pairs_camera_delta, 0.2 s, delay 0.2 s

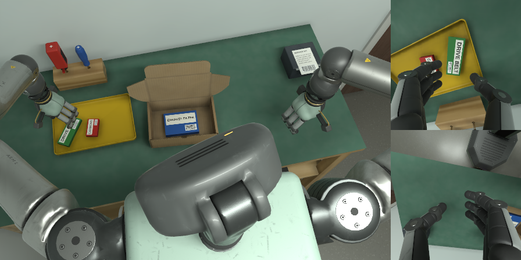R 329 -29 1087, -1 41 91, -89 42 -20, 36, tips 0 -28 145, 23 26 147, 0 26 147, -23 26 147. L -472 -43 1211, 4 41 91, -97 -22 14, 55, tips 0 38 145, 23 -35 147, 0 -35 146, -23 -35 147. Base. Camera 2004, 0 -41 -91

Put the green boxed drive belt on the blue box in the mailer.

R: position x=+0 y=+0 z=+0 grip=+1 thumb thumb_x=+0 thumb_y=+0 thumb_z=+0 index index_x=+0 index_y=+0 index_z=+0 middle middle_x=+0 middle_y=+0 middle_z=+0 ring ring_x=+0 ring_y=+0 ring_z=+0 | L: position x=+1 y=+5 z=+6 rotation rx=-0.1 ry=+0.0 rz=+0.0 grip=+5 thumb thumb_x=+0 thumb_y=+3 thumb_z=+0 index index_x=+0 index_y=-3 index_z=+0 middle middle_x=+0 middle_y=-4 middle_z=+0 ring ring_x=+0 ring_y=-3 ring_z=+0 | base forward=+0 left=+0 turn_left=+0.0
